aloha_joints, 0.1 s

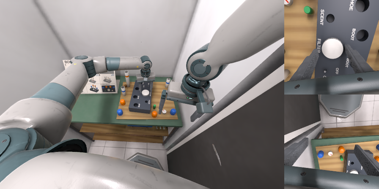R joints 158 -3 -146 140 154 -22 58, 354 -75 327, 0 0 -100, 0 100 0, 128. L joints 77 28 -90 90 -100 82 -96, 641 123 112, 0 -4 -100, -37 93 -4, 75. Torso joints 788. Camera 130 20 707, 61 16 -78, 26 -97 0
[1.348, 0.496, -1.575, 1.573, -1.753, 1.424, -1.672, 0.58, 2.759, -0.057, -2.548, 2.443, 2.682, -0.383, 1.005, 1.00, 0.788]

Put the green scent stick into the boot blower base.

[1.326, 0.566, -1.490, 1.674, -1.724, 1.370, -1.324, 0.58, 2.759, -0.057, -2.547, 2.443, 2.682, -0.383, 1.005, 1.00, 0.788]
